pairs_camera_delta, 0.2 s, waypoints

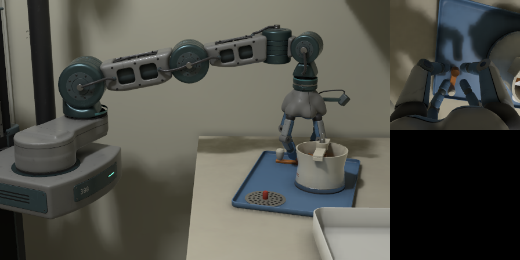R 267 51 1622, 0 96 30, -78 18 -60, 40, tips 0 -29 158, 29 0 157, 0 29 158, -29 0 157. Camera 564, 0 -96 -29

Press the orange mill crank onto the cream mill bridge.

position x=+0 y=+14 z=+5 rotation rx=+0.0 ry=+0.1 rz=-0.2 grip=-1 thumb thumb_x=+0 thumb_y=+0 thumb_z=+0 index index_x=+0 index_y=+0 index_z=+0 middle middle_x=+0 middle_y=+0 middle_z=+0 ring ring_x=+0 ring_y=+0 ring_z=+0
